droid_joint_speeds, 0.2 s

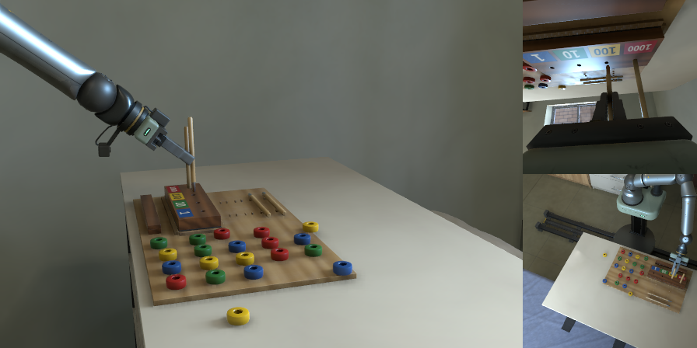R joints -89 58 -49 95 -21 15 87, 517 462 121, 77 -1 -64, 1 100 0, 9. Torso joints 518. Base. Camera 352 -701 371, 26 93 -24, 96 -27 -2

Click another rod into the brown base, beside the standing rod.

[-0.01, 0.00, -0.01, 0.02, 0.00, -0.02, 0.01, 1.00, 0.000, 0.000, 0.000, 0.00]
